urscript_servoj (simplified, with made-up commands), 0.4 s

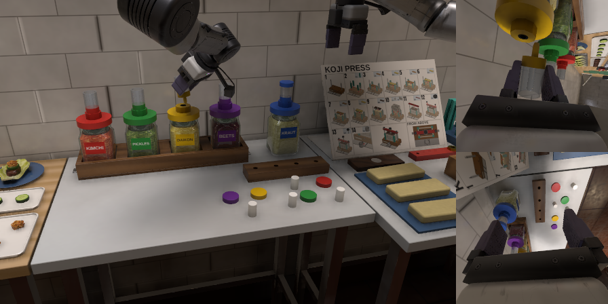R joints -27 -1 -38 137 -19 -115 -53, 160 -60 350, -1 1 -100, -98 17 1, 94. L joints -5 44 -44 112 -20 -74 94, 356 322 245, 59 38 -71, -54 84 -1, 35. Torso joints 700. Base. Camera -560 677 515, 79 -43 -44, -47 -88 0
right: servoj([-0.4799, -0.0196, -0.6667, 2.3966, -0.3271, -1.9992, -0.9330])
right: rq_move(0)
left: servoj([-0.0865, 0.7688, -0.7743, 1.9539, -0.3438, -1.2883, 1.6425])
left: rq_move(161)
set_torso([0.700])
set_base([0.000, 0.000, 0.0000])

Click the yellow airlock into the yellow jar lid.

right: servoj([-0.4801, -0.0198, -0.6669, 2.3977, -0.3270, -2.0000, -0.9331])
left: servoj([-0.0435, 0.6860, -0.8171, 1.8336, -0.5569, -1.2790, 1.7023])
left: rq_move(188)
